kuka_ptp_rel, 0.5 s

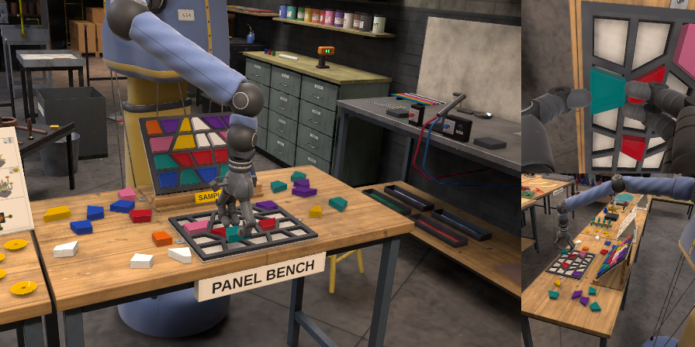R joints 86 34 -114 58 -66 11 -49, 934 -430 57, -2 0 -100, -97 24 2, 39, tips 0 -32 159, 15 29 160, -15 30 160. Torso joints 895. Base. Camera 1918 -1290 693, -68 65 -34, 68 74 6

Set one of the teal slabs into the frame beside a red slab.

PTP_REL {A1 -0.73, A2 -0.52, A3 -0.04, A4 -0.89, A5 0.49, A6 0.02, A7 -0.18}
GRIP(23.9)
SET_base({forward 0.0, left 0.0, turn_left 0.06})
